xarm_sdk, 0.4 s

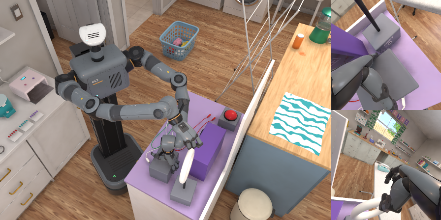R 742 130 1329, 22 11 -97, 97 6 22, 16, tips 17 24 108, 26 69 109, 6 44 75, -13 40 67. L 572 76 951, -49 -31 -81, -69 -43 58, 96, tips 17 35 108, 32 -131 106, 6 -132 108, -20 -130 105. Base. Camera 1238 -351 2421, -52 35 -78, 55 83 1
right.set_servo_cartesian([741.8, 130.4, 1329.1, 167.1, -5.1, 94.8])
right.set_gripper_position(139)
right.move_thumb(17.4, 24.1, 107.7)
right.move_index(25.9, 68.6, 109.0)
right.move_middle(5.6, 44.0, 75.1)
right.move_ring(-13.1, 40.5, 67.0)
left.set_servo_cartesian([571.8, 76.4, 950.5, 144.4, -0.1, -58.2])
left.set_gripper_position(850)
left.move_thumb(16.6, 34.9, 107.6)
left.move_index(31.9, -130.6, 105.6)
left.move_middle(5.6, -131.7, 107.9)
left.move_ring(-20.4, -129.9, 104.9)
base.move(0.0, 0.0, 0.0)

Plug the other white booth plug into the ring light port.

right.set_servo_cartesian([738.2, 128.8, 1331.6, 166.9, -5.2, 94.9])
right.set_gripper_position(141)
right.move_thumb(17.2, 24.6, 107.8)
right.move_index(25.9, 68.7, 109.1)
right.move_middle(5.6, 44.0, 75.4)
right.move_ring(-13.1, 40.5, 67.4)
left.set_servo_cartesian([557.0, 68.3, 950.1, 144.0, 0.2, -58.4])
left.move_thumb(16.7, 34.8, 108.2)
left.move_index(30.8, -125.1, 111.1)
left.move_middle(5.6, -126.5, 109.8)
left.move_ring(-20.3, -128.5, 106.1)
base.move(-0.1, 0.0, 0.0)
